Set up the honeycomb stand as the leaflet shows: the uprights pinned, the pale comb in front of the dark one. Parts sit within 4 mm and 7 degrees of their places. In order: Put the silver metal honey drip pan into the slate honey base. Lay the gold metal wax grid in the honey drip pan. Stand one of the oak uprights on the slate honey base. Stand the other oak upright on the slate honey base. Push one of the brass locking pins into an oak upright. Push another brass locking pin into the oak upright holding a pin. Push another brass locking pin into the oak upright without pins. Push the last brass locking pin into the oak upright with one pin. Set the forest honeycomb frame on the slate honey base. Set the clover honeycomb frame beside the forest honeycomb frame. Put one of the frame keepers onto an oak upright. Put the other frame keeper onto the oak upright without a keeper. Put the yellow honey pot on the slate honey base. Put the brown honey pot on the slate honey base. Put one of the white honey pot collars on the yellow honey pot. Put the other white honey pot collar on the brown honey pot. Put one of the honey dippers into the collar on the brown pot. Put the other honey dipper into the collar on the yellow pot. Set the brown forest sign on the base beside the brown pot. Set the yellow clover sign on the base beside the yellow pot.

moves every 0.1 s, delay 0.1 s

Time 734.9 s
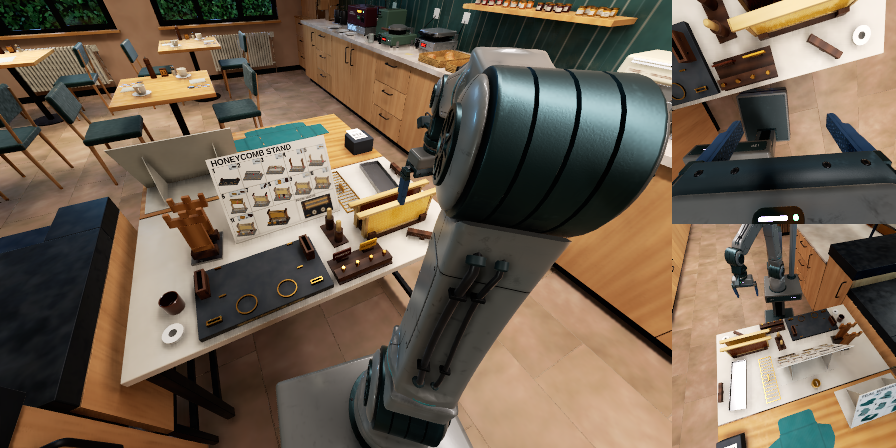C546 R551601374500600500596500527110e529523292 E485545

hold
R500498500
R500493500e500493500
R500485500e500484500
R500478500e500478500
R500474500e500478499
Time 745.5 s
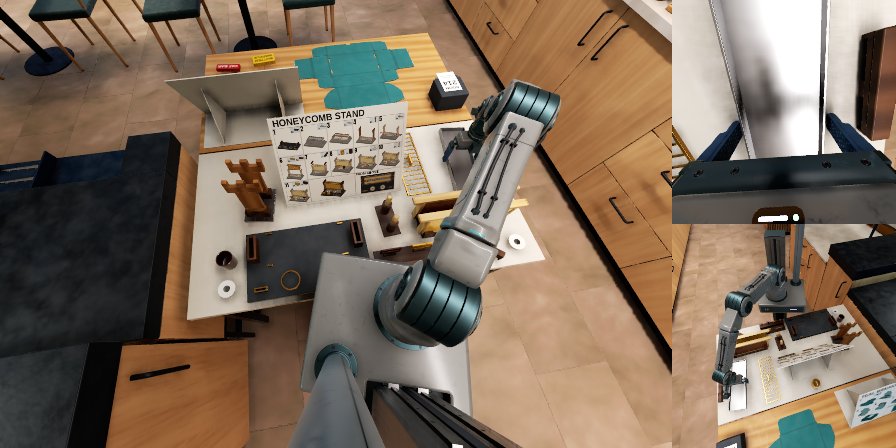C566 R618701411500600500600500504110e584590349 E508566

R500500500500500500481
hold
hold
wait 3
R500491500
R499480499
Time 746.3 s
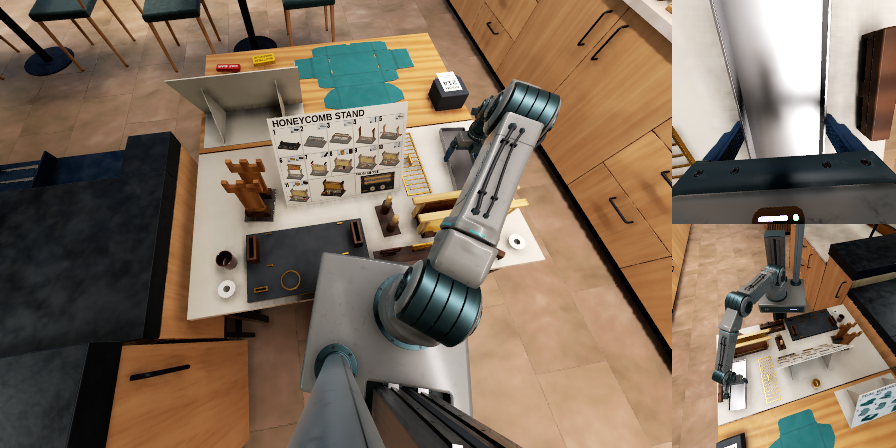C566 R618701411500600500600500504099e584590349 E508566

R496466497
R491456494500499500500
R487449491500497500500
R485446489500494500500
R484445487500490500500
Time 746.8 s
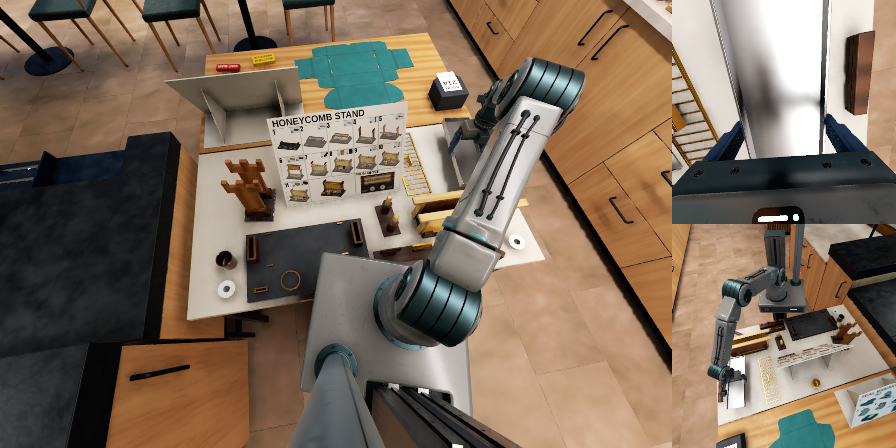C566 R615684409500600500600500506099e581575344 E508566

R484446485500487500500
R484447483500484500500
R483447482500482500500
R482448481499481500500
R480449479499481500500
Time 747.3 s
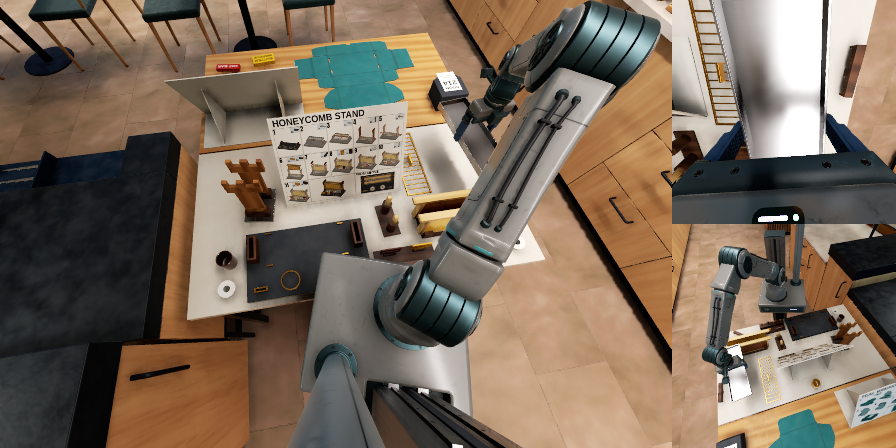C566 R606656401500600501595499530099e575552332 E508566

R479451478500480500500
R477452476500480500500
R474456473500481500500
R470461471500481500500
R464470469499480500500
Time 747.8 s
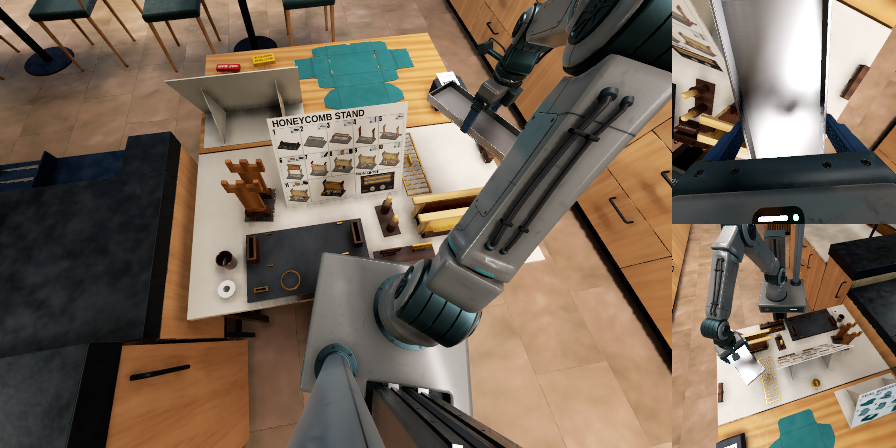C566 R595632388501600501579499561099e567534314 E508566

R459480468499480500500
R455493469499481500500
R453503471500481500500
R452512474500481500500
R451517477500481500500
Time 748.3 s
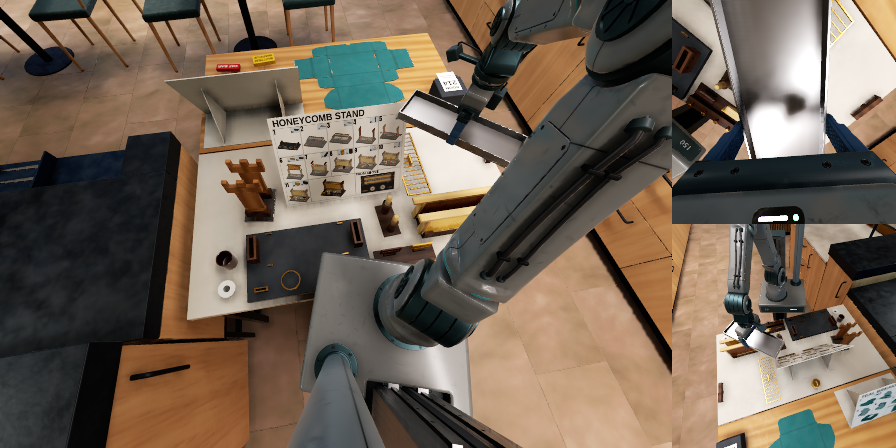C566 R573624372501600501553499585099e555523297 E508566

R452520479499481500500
R453521479499480500500
R453523479500480500500
R453524480500481501500
R453524480500482501500
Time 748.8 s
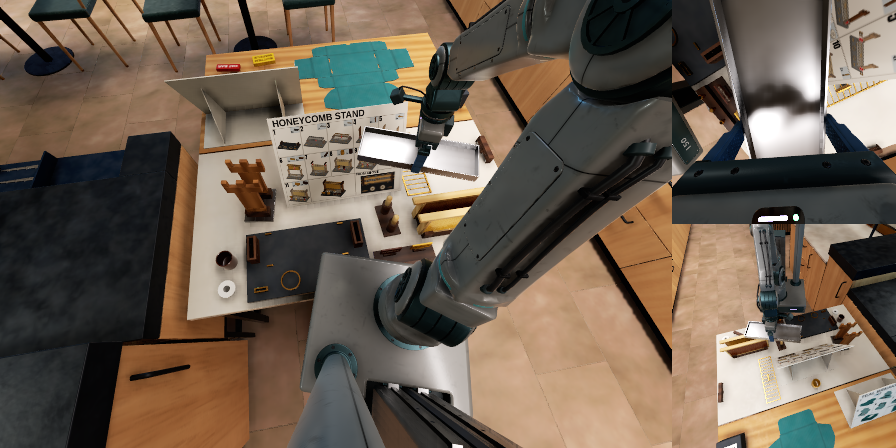C566 R548635361501600501519499598099e548521293 E508566

R453523480500482500500
R453523479500484500500
R453523479499487500500
R454523479499491500500
R454523478500494501500
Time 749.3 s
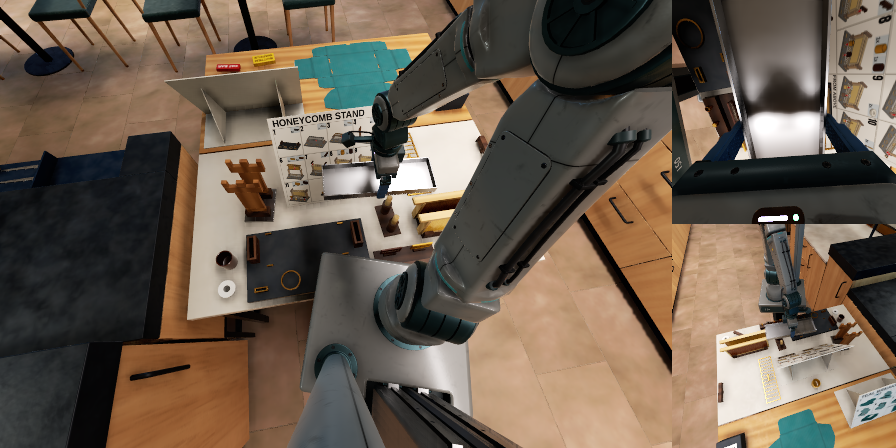C566 R526647351501600501491499600099e543522298 E508566

R454522476500497501500
R454522475
R454522475
R455521474
R456521473
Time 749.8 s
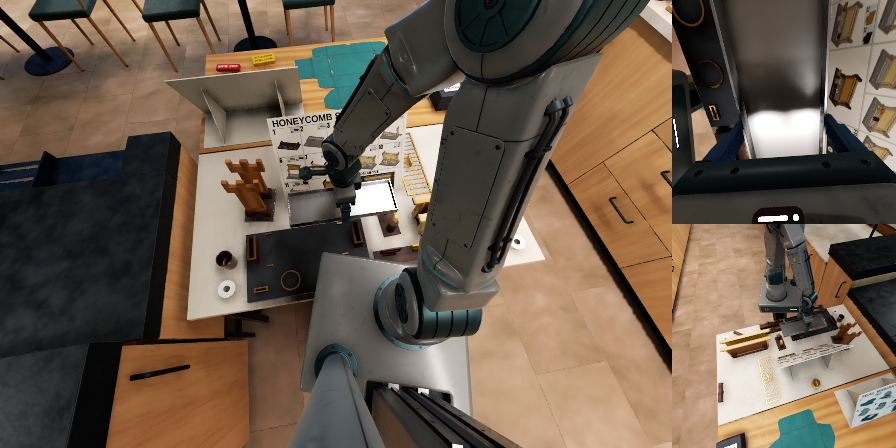C566 R500661338501600500484500599099e531526307 E508566

R457521472
R459521472
R463520474
R471519479
R480517484
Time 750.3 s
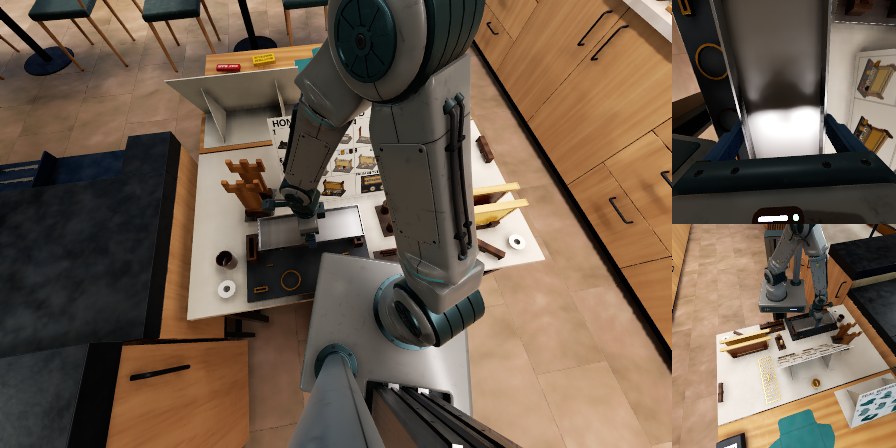C566 R480672325501600500484500599099e509533310 E508566

R490515491
R497511497
R501505500
R501501501
hold
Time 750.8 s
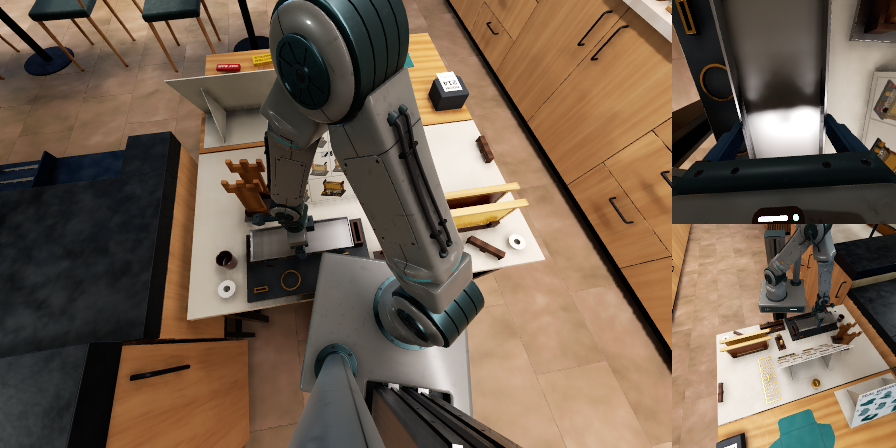C566 R472680319500600500484500599099e498538310 E508566

hold
hold
R501499500
R502501502
R502503503
R502504503
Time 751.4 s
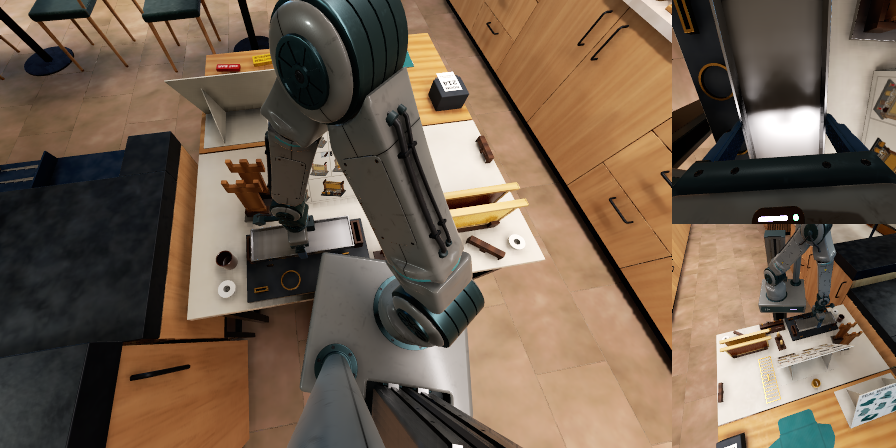C566 R473681320500600500484500599099e498538311 E508566

R502503503
R502503503
R503503503
R502504502
R501505501
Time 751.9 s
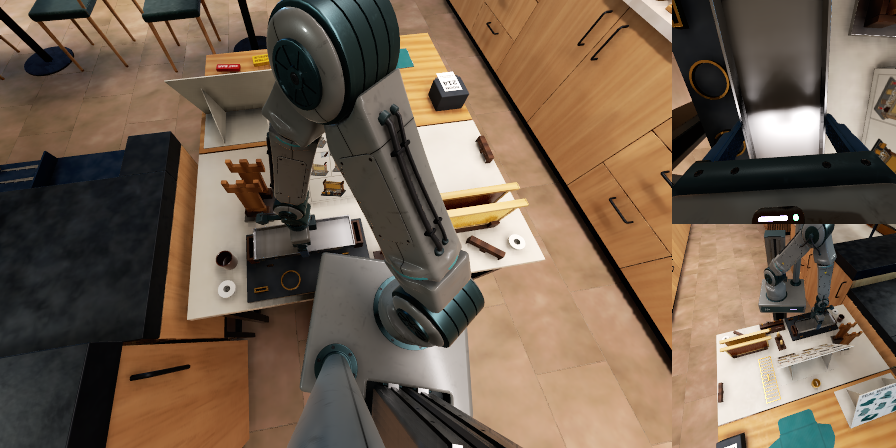C566 R474683322500600500484500599099e497540313 E508566

R500505500
R500504499
R500504499
R501505500
R501505500
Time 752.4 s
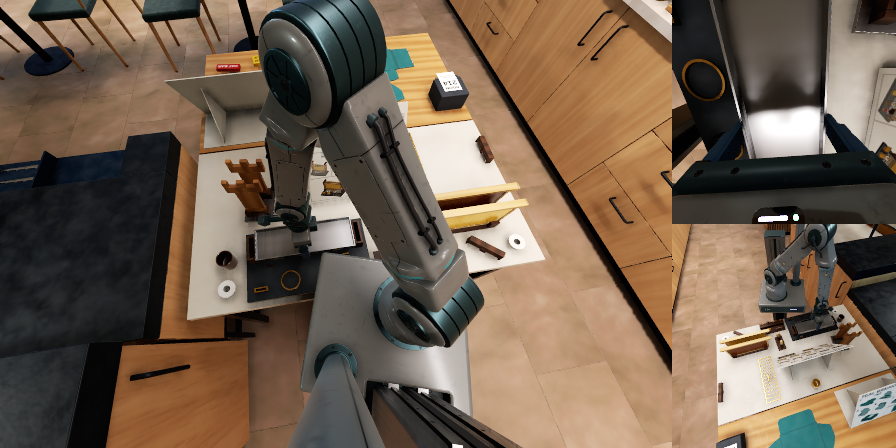C566 R474686322500600500484500599099e494542313 E508566

R500505500
R500504500
R500505500
R500505500
R500505500
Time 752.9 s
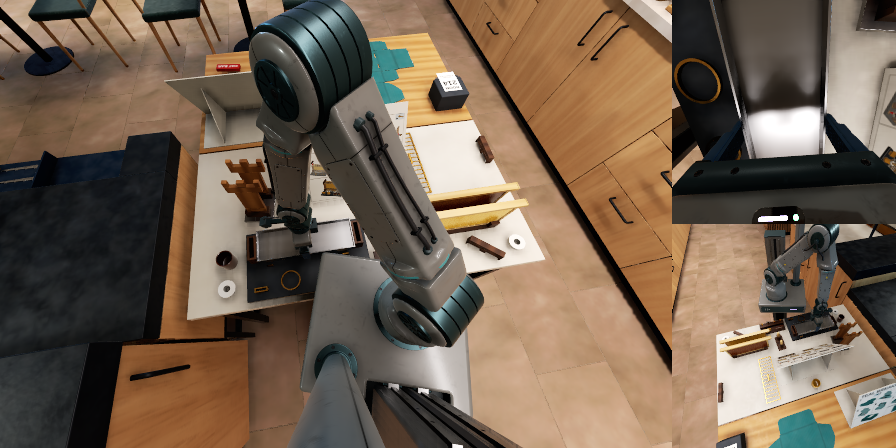C566 R474689322500600500484500599099e491545314 E508566

R500504500
R501504500
R501504499
R500505499
R500505500
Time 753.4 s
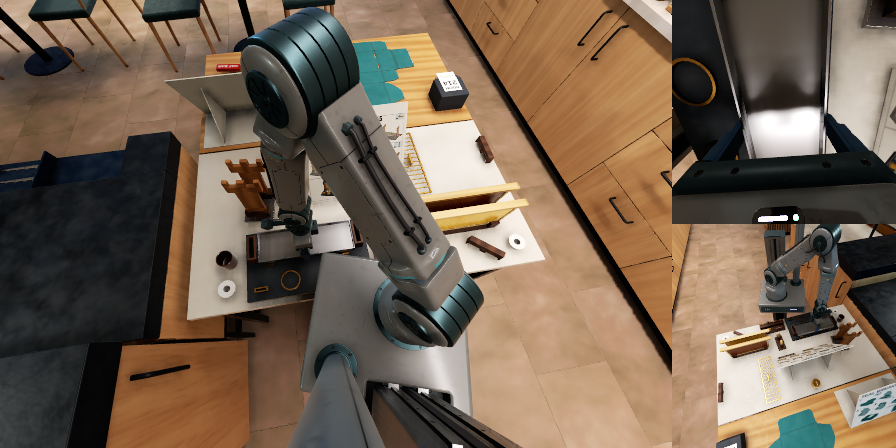C566 R474692322500600500484500599099e488547314 E508566

R500505500
R500505500
R500504500
hold
hold
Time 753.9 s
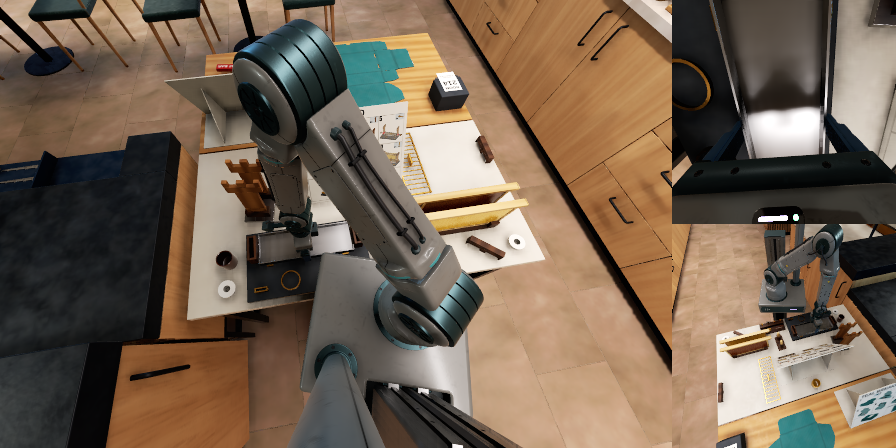C566 R474695322500600500484500599100e486550315 E508566

R500499499
hold
hold
hold
hold
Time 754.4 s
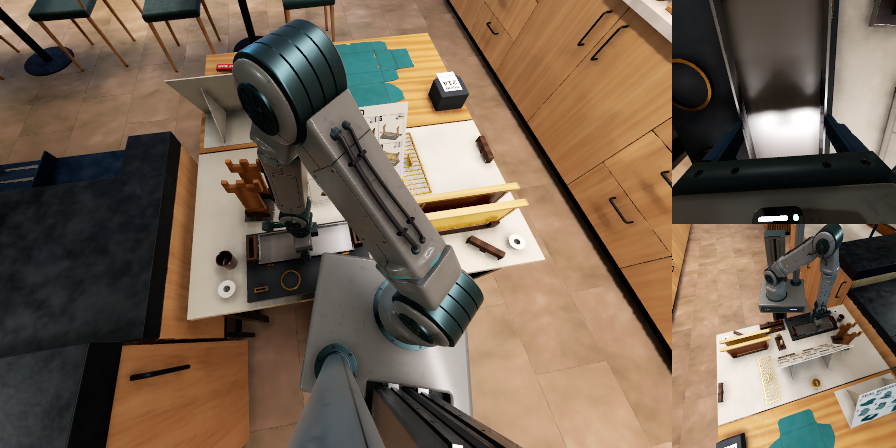C566 R474695322500600500484500599099e486550315 E508566

hold
R501500500500500500510
hold
hold
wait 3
R500491500
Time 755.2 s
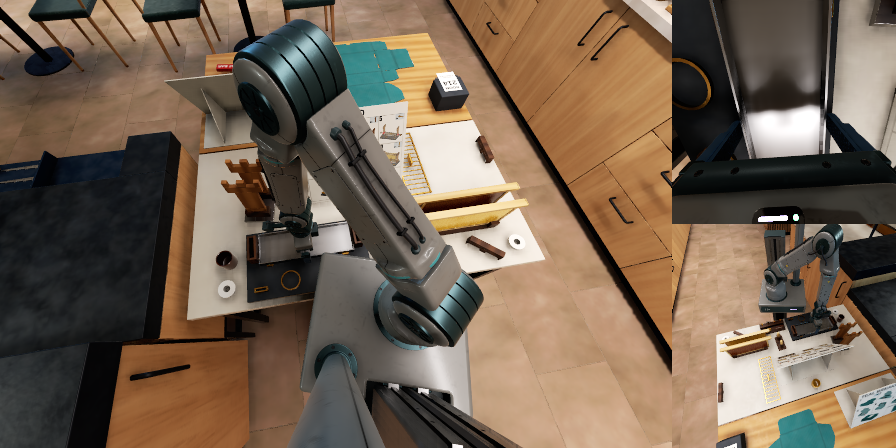C566 R474695322500600500484500599109e486550315 E508566

R501481501
R508476506
R516476511500501500500
R528478520500504500500
R537481526500507501460
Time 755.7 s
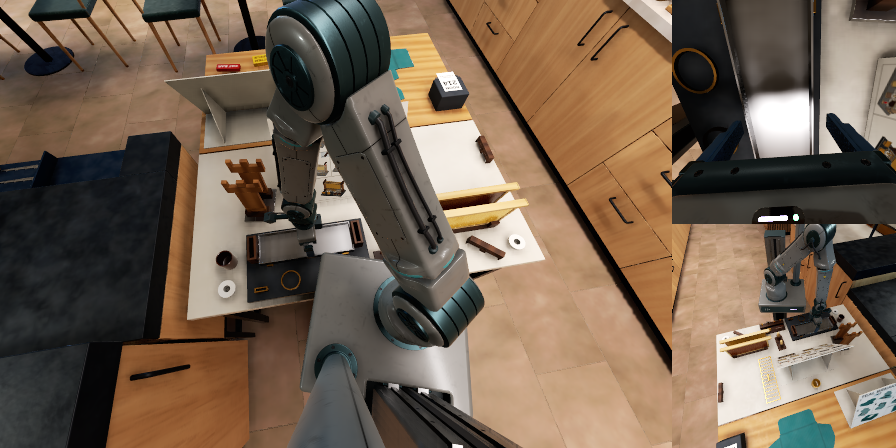C566 R478685325500600500485500599109e496542315 E508566

R543483530500510502460
R544484530500513503460
R543485530500516503464
R543486530500518503500
R544486530500519503500
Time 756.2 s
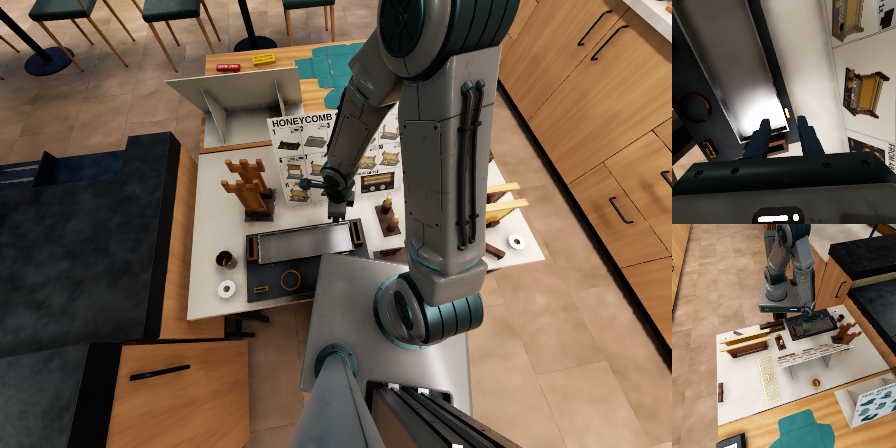C566 R498677339497600501504499600034e522535321 E508566

R545487530501519503500
R546488529501519503500
R546488527501519503500
R548489525501519503500
R549490524502519503500
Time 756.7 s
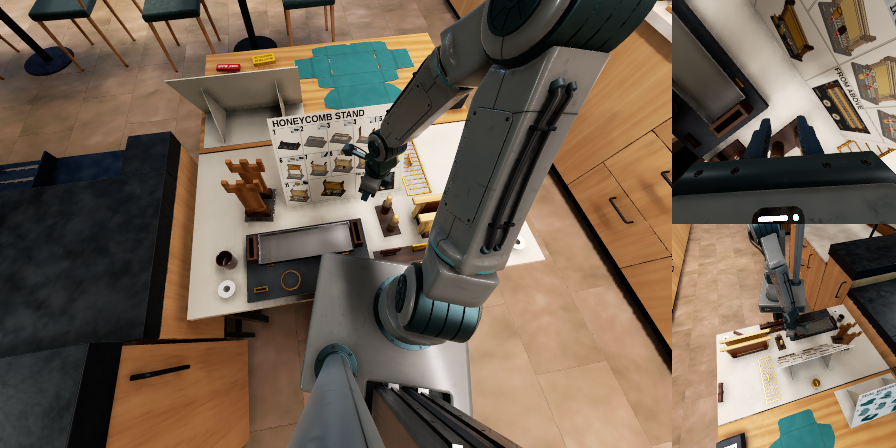C566 R524670355491600504541500591034e547533320 E508566

R549491522502519503500
R550492522502519502500
R551494521502519502500
R551495522502519502500
R550497525502519502500
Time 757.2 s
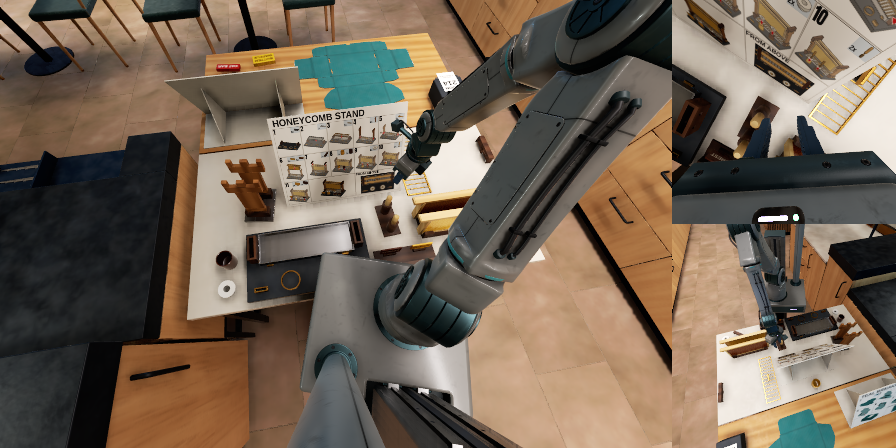C566 R550666367489599511570500572034e564533315 E508566

R548498528503518502500
R545501532503519502500
R541503536503519501500
R535506542503519501500
R527509547503518501500
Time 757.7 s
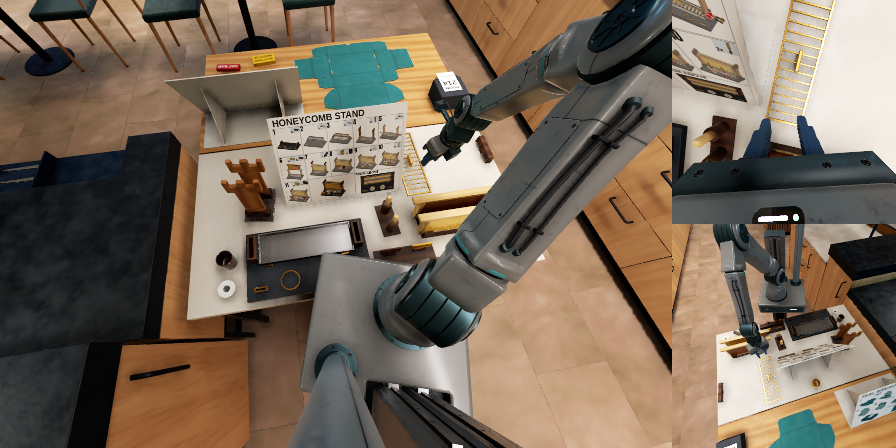C566 R572666382490598518588500547034e575539317 E508566

R517513550503517501500
R508516552503515500500
R498518552502511500500
R491518549502508500500
R490515542
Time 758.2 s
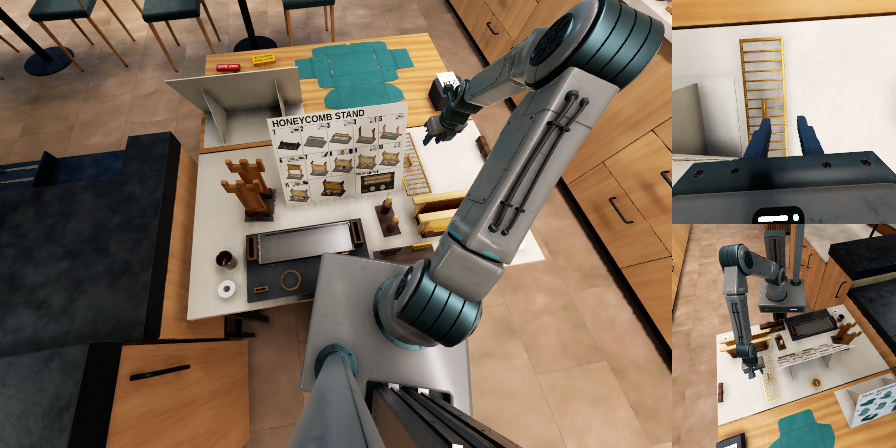C566 R579674410495597525598500519034e575552333 E508566

R492511533
R497507523
R500504515
hold
R500500502
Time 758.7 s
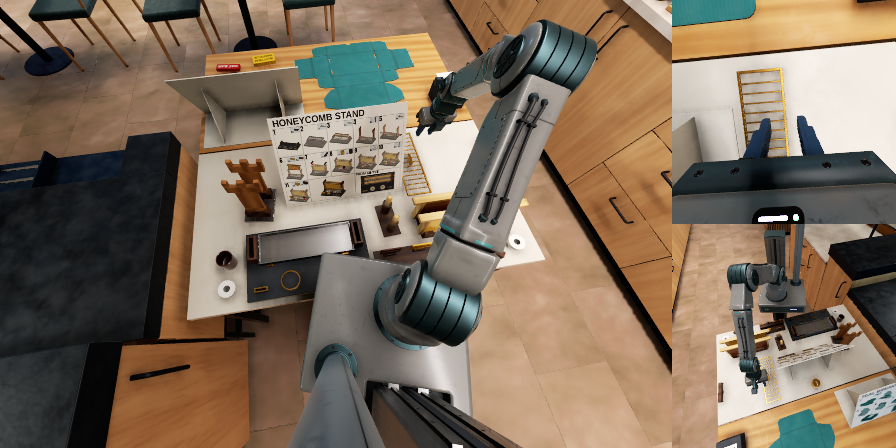C566 R577678424496597526599500517034e571563343 E508566

hold
R500500500500501500500
hold
hold
B499500500
B491500500
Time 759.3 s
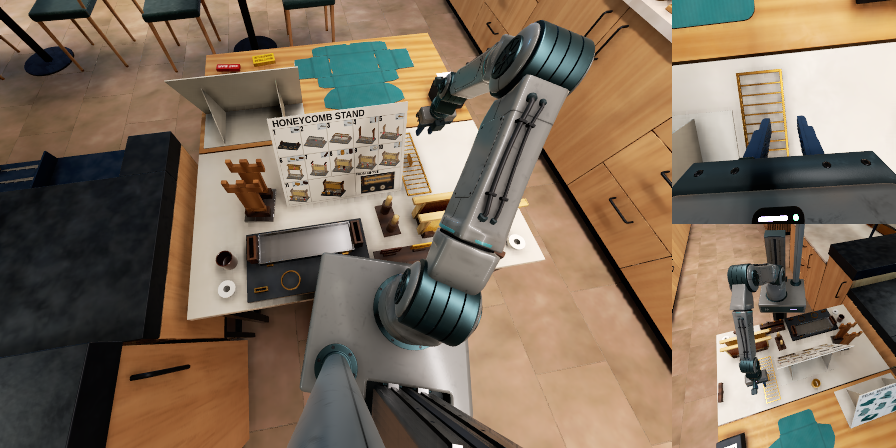C566 R577678424496597526599500516034e571564343 E508566

B477500500
B462500500
B450500501
B444500501
B444500501
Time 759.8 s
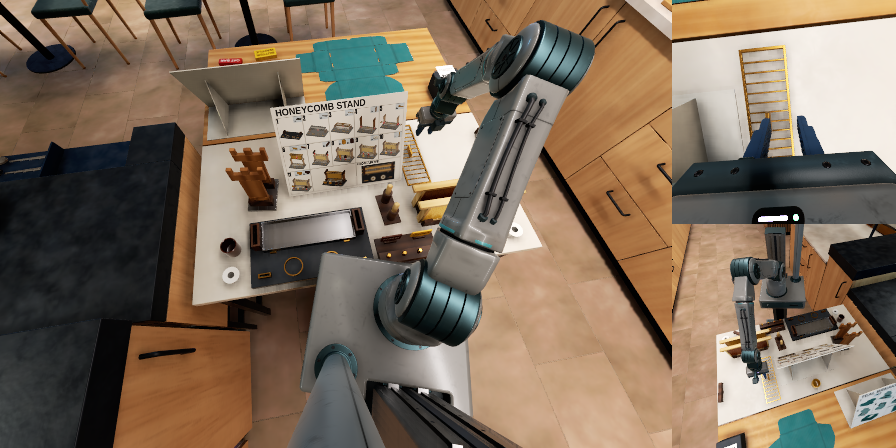C566 R577678424496597526599500516034e571564343 E508566

B450500500
B461500500
B476500500
hold
hold
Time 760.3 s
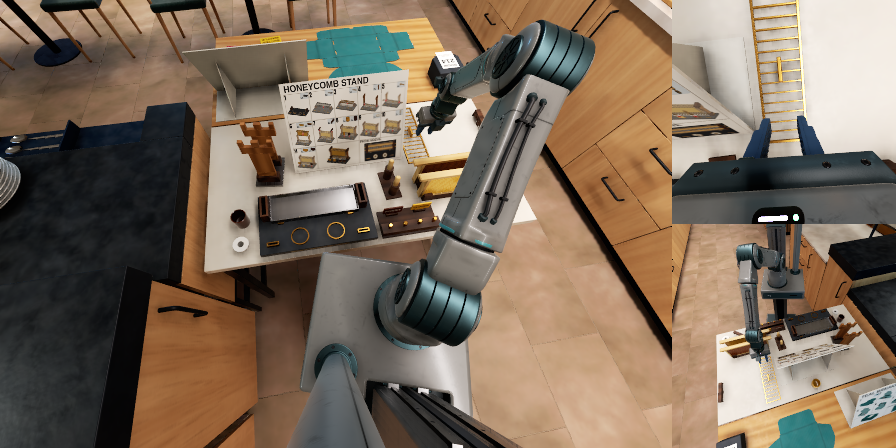C566 R577678424496596526599500516034e571564344 E508566

hold
hold
hold
hold
R499503508
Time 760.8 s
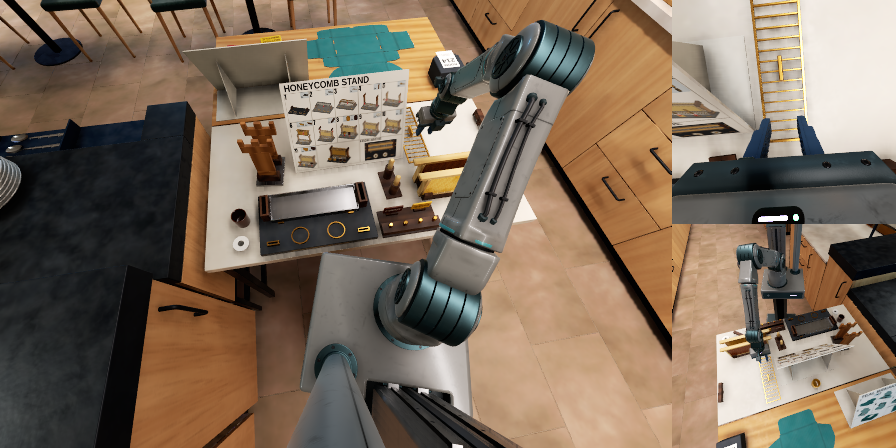C566 R577678424496597526599500516034e571564343 E508566

R497505517
R496509525
R496511529
R495513530
R495515530
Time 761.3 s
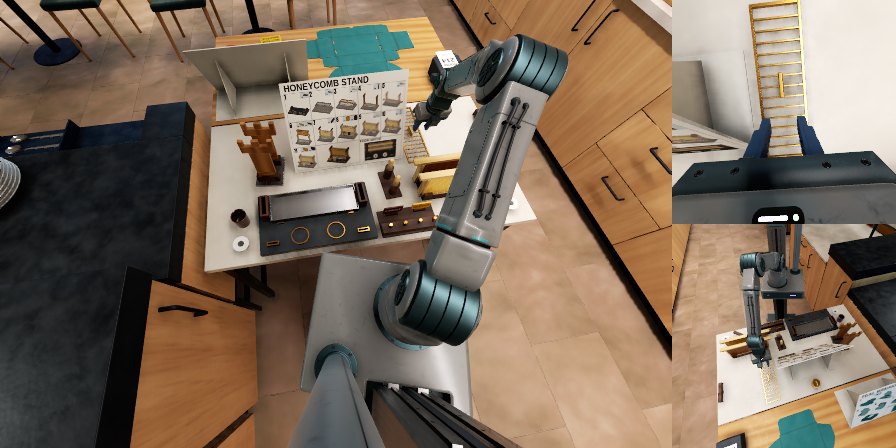C566 R576681431496597525599500516034e569572348 E508566

R496518526
R496521521
R497521513
R498520506
R500518502
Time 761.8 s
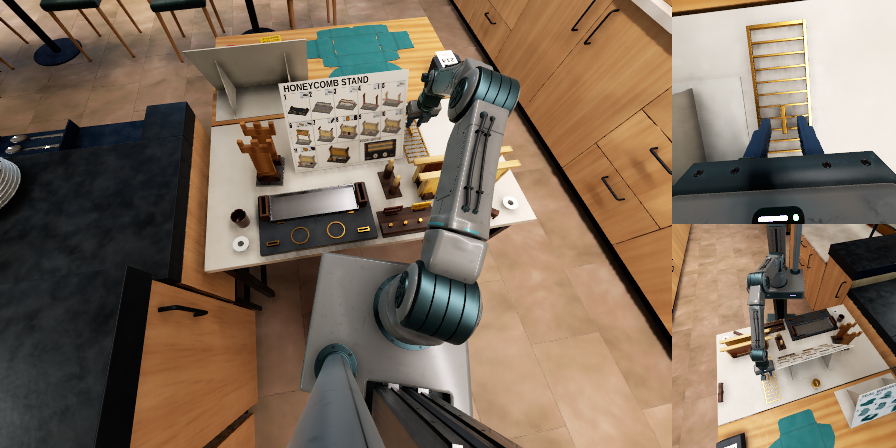C566 R573691445496597525599500516034e566589356 E508566

R501516500
R500512500
R500509499
hold
R501501500
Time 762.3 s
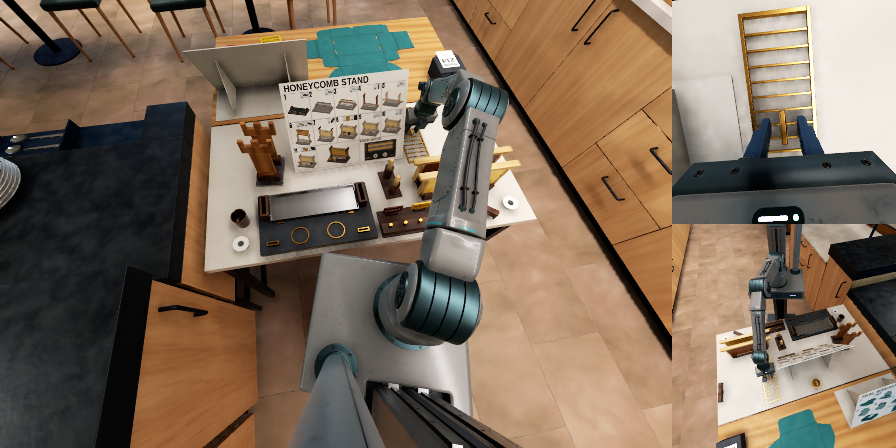C566 R573699445496597526599500516034e566595357 E508566

R501500500500500500466
hold
hold
hold
hold
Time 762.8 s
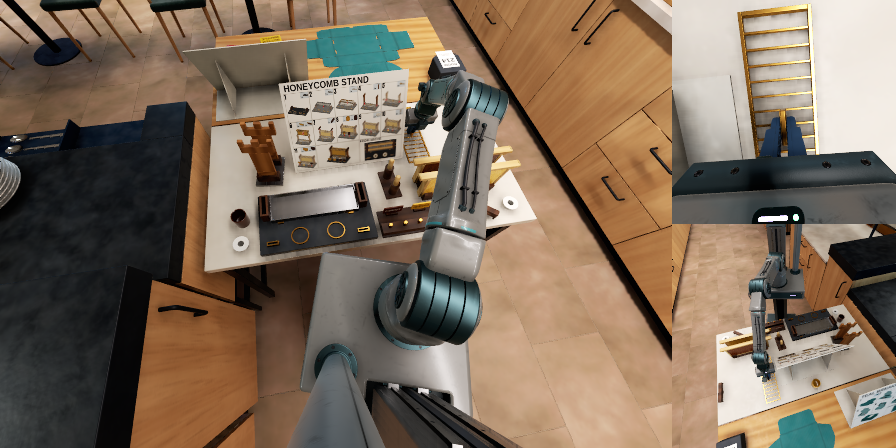C566 R574699445496597526599500516007e566595357 E508566

hold
R500490500
R502479500
R510467500
R519461498
R526455496
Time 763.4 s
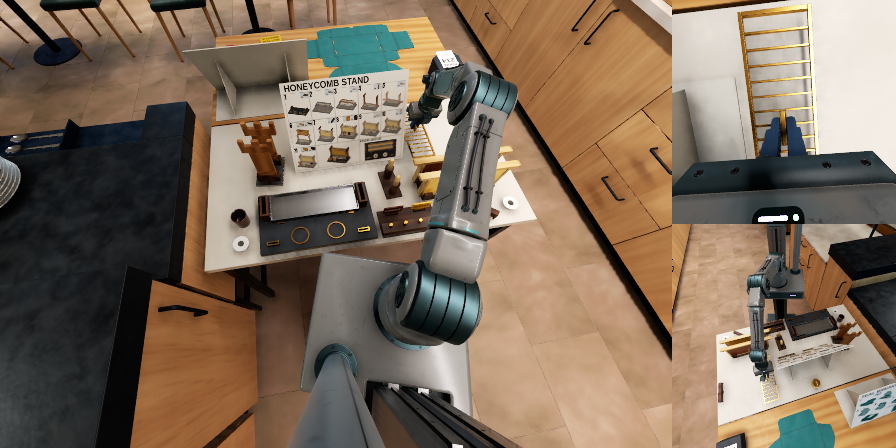C566 R575692445496597526599500516007e567590356 E508566

R529453492
R529452487
R527452482
R522453476500499500500
R517454471500498500500
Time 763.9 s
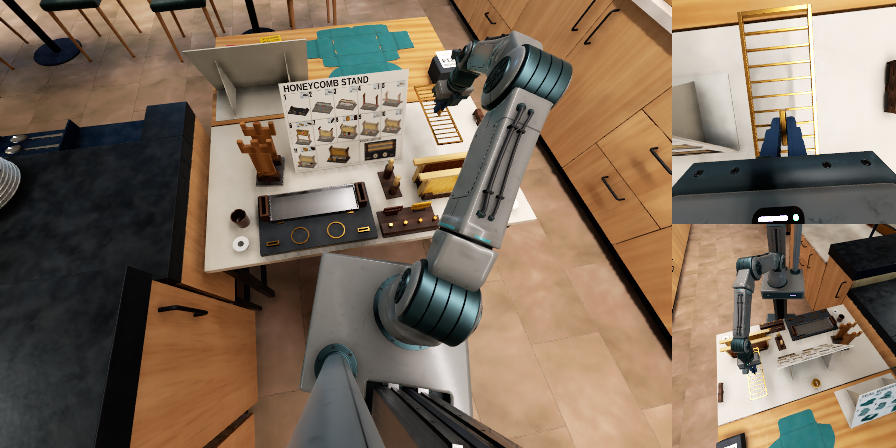C566 R589668440496597526599500516007e574574347 E508566

R511457465500495500500
R506461460500492500500
R500466455499488500500
R493471451499485500500
R484479450500482500500
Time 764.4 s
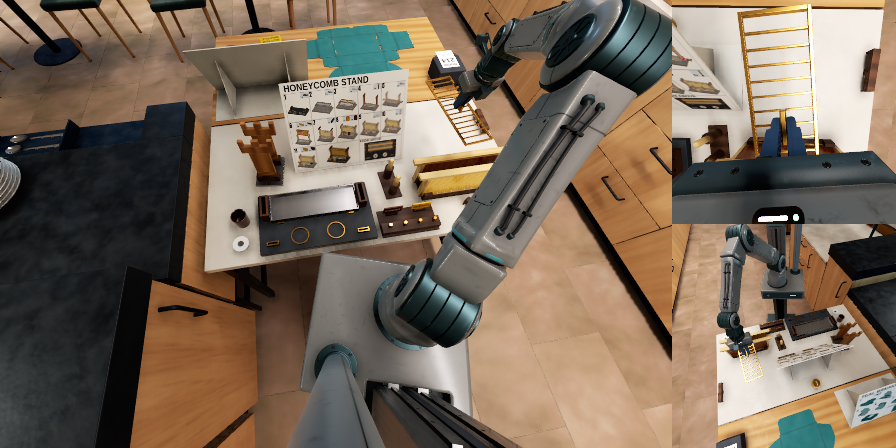C566 R594645419493597525595499530007e578552330 E508566

R475486450500481500500
R466494455499480500500
R458501461499480501500
R452507468500480501500
R449511473500480500500
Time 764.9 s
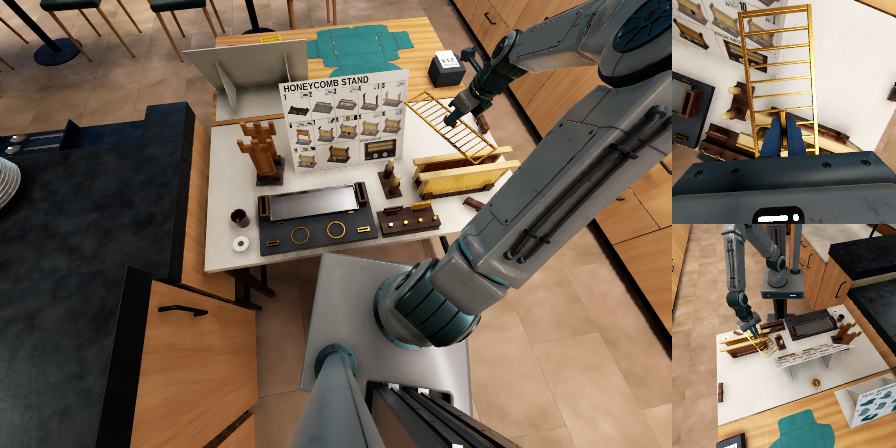C566 R578641395484597521579500561007e577536312 E508566

R447513477499480500500
R447514479499481500500
R447515480500481500500
R448515481500481500500
R447515482500480501500
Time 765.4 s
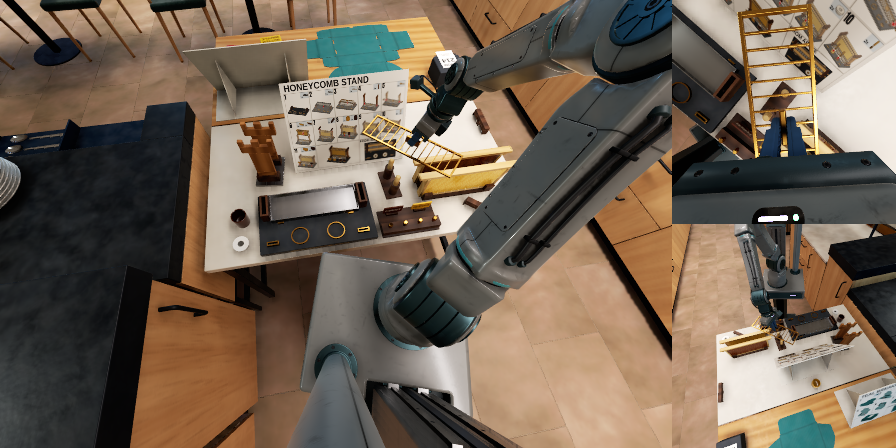C566 R551649384479597514553499585007e571533310 E508566

R448516482500480501500
R448517482500481500500
R447517482500481500500
R447517482500481500500
R449517482500481501500
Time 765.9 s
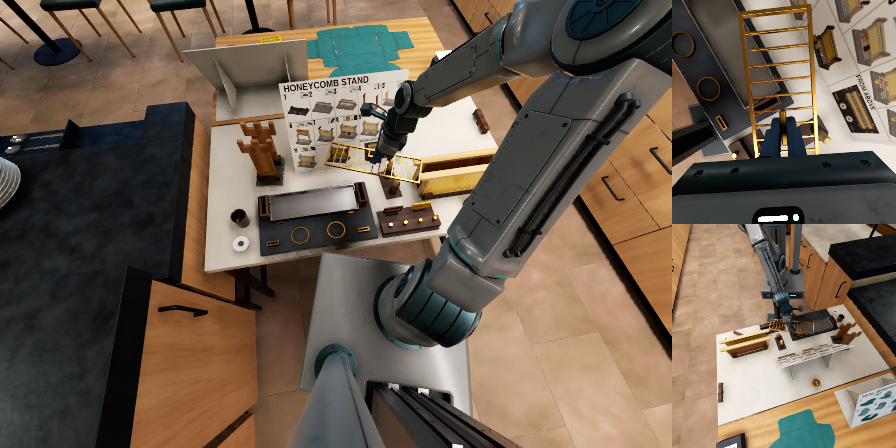C566 R523658374475597506520500598007e565535318 E508566

R449518482500481501500
R449519482500482500500
R449519482500485500500
R449519482500488500500
R452519483500493500500
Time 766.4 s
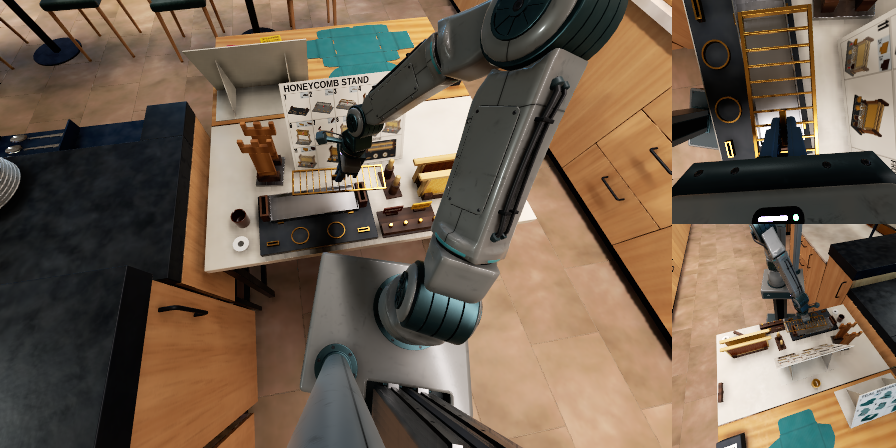C566 R497668365474597497489500599007e553541329 E508566

R456519484500496500500
R464518487
R475516491
R488514496
R497511498
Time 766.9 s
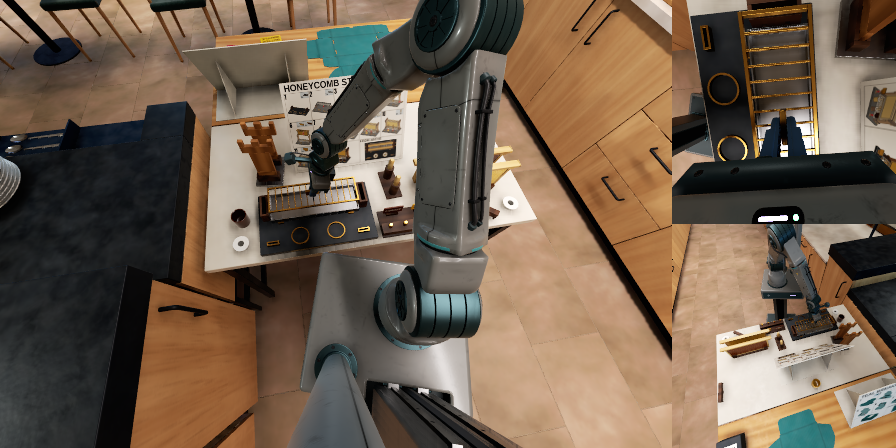C566 R478677358474597496483500599007e535547336 E508566

R500506500
hold
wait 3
R501500500
R502502500
R502504500
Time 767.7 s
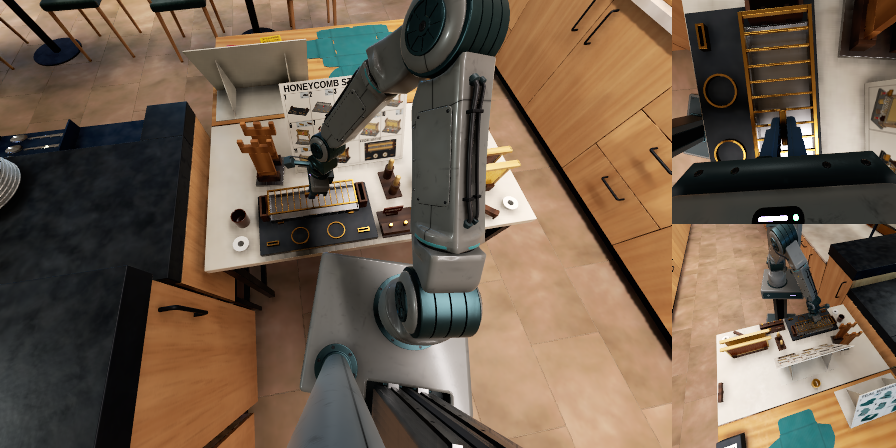C566 R477681358474597496483500599007e533549338 E508566

R501505500
R500506500
R500506500
R500505500
R500504500
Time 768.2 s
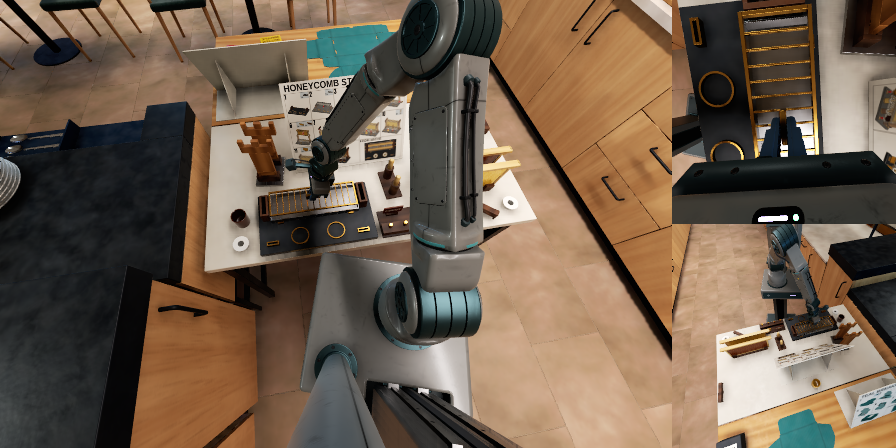C566 R478684358474597496483500599007e532551340 E508566

R500505499
R500505499
R500505500
R500505500
R501505500
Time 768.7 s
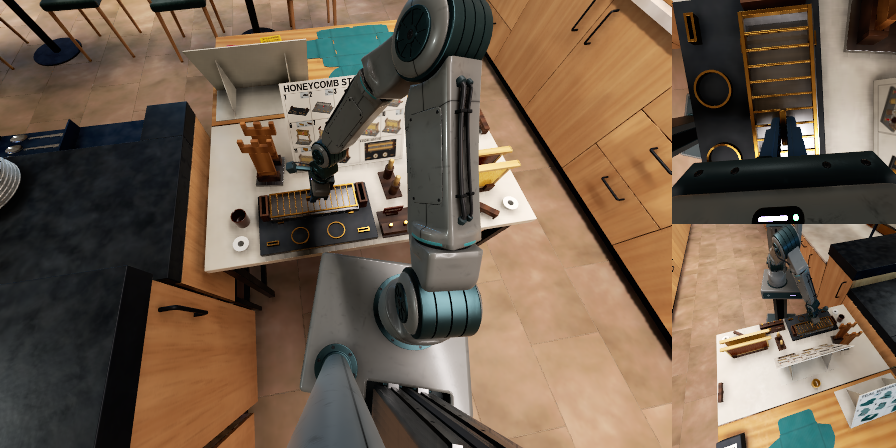C566 R478686358474597496483500599007e531553341 E508566

R501505500
R501505500
R501506500
R500506500
R500505500
